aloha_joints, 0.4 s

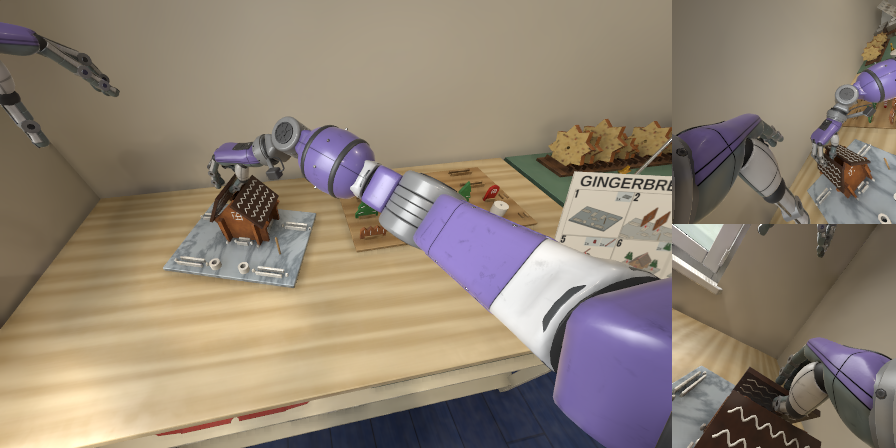R joints 90 16 -52 51 93 -43 -47, 712 -1 155, 26 38 -89, 52 72 46, 16, tips 15 31 125, 23 62 125, 6 63 125, -10 40 61. L joints 106 33 -39 70 82 -80 -21, 650 151 374, 17 -20 -97, -63 74 -26, 96, tips 15 12 123, 21 -106 124, 4 -106 125, -13 -107 122. Torso joints 429. Base. Camera 161 -34 513, 64 -30 -71, -43 -91 0
[1.858, 0.570, -0.679, 1.220, 1.435, -1.394, -0.361, 1.00, 0.015, 0.012, 0.123, 0.021, -0.106, 0.124, 0.004, -0.106, 0.125, -0.013, -0.107, 0.122, 1.568, 0.281, -0.900, 0.894, 1.630, -0.748, -0.824, 0.17, 0.015, 0.031, 0.125, 0.023, 0.062, 0.125, 0.006, 0.063, 0.125, -0.010, 0.040, 0.061, 0.429, 0.000, 0.000, 0.000]

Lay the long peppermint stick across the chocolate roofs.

[1.858, 0.570, -0.679, 1.220, 1.435, -1.394, -0.361, 1.00, 0.015, 0.012, 0.123, 0.021, -0.106, 0.124, 0.004, -0.106, 0.125, -0.013, -0.107, 0.122, 1.566, 0.311, -0.903, 0.943, 1.620, -0.754, -0.788, 0.17, 0.015, 0.031, 0.124, 0.024, 0.063, 0.125, 0.006, 0.063, 0.125, -0.010, 0.040, 0.065, 0.429, 0.000, 0.000, 0.000]
